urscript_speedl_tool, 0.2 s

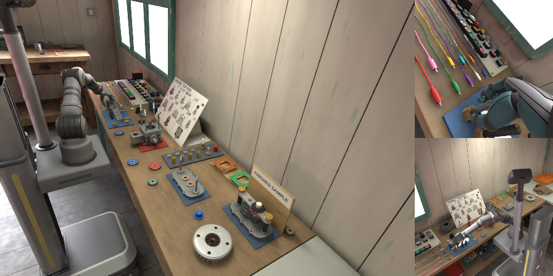R -616 672 1487, 0 100 0, 69 0 72, 22, tips 13 22 104, 20 58 105, 5 57 105. Base. Camera 726, 4 51 86, 100 -8 0

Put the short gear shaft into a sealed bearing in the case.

speedl(in_tool([-0.001, 0.000, 0.005, 0.00, 0.00, 0.00]), a=5)
rq_move(209)
set_thumb([0.001, 0.008, -0.001])
set_index([-0.002, -0.005, -0.001])
set_middle([0.000, 0.000, 0.000])
set_base([0.000, 0.000, 0.00])
